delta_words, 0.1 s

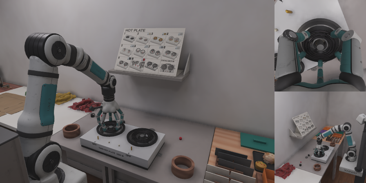R -154 520 923, 0 100 0, 46 0 89, 99, tips 0 -57 147, 55 -18 146, 34 47 146, -34 47 147, -55 -18 147. Base. Camera 609, 0 33 94, 100 1 0

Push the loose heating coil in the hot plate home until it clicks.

R down 11 near 1 tipaway 0 close 1t500500500i500500500m500500500r500500500l500500500 B500500500
